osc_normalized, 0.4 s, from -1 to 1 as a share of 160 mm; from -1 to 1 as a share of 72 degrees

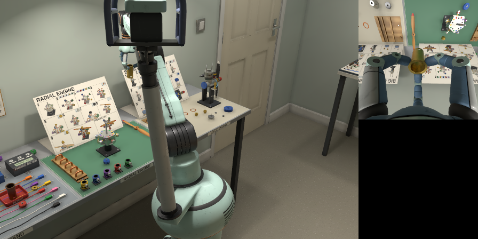R 451 -401 1177, 0 -1 -100, 74 67 0, 32, tips 0 -25 132, 20 12 132, -21 11 132. Base. Camera -572 1109 1871, 39 -79 -48, -89 -45 2

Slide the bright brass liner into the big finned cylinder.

[0.000, 0.000, 0.000, 0.000, 0.000, 0.000, 0.76, 0.000, 0.006, -0.006, 0.002, -0.003, 0.006, 0.000, 0.000, 0.000, -0.155, -0.382, 0.000]
